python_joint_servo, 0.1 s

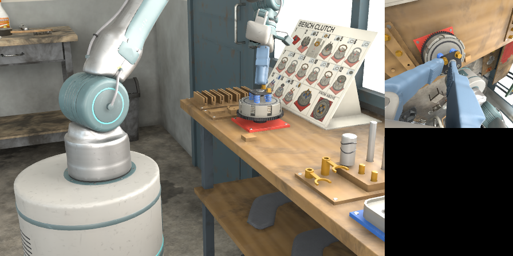R joints -13 34 80 -13 88 -120, 560 63 118, -31 -30 -90, -62 -65 43, 13. Torso joints 84. Base. Camera -291 -1059 437, 46 83 -31, 87 -49 -3
arm.servo_j([-0.224, 0.600, 1.401, -0.229, 1.528, -2.093])
arm.gripper.move(0.013)
torso.move(0.084)
base.move(0.000, 0.000, 0.000)

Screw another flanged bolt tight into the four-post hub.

arm.servo_j([-0.224, 0.596, 1.408, -0.230, 1.520, -2.097])
